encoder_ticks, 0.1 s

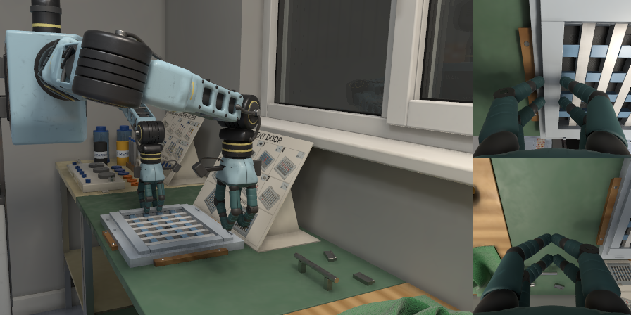R joints 61 93 -75 125 83 -78 -58, 352 -375 135, 0 0 -100, 0 100 0, 0, tips 19 -7 131, 19 6 130, -19 8 130, -19 -5 130. L joints 78 40 -111 123 -115 72 -1, 324 106 37, 0 0 -100, 0 -100 0, 21, tips 19 18 130, 19 -19 130, -19 -19 130, -19 18 130. Torso joints 686. Base. Camera -47 -1134 421, 46 87 -18, 89 -46 3
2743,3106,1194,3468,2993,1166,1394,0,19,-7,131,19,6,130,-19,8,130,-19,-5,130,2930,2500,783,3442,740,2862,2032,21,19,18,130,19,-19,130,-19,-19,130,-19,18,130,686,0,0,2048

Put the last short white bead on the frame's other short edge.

2743,3106,1194,3468,2993,1166,1394,0,19,-4,130,19,2,129,-19,4,129,-19,-3,129,2930,2499,784,3441,742,2861,2030,6,19,11,128,19,-7,126,-19,-7,126,-19,6,126,686,0,0,2048
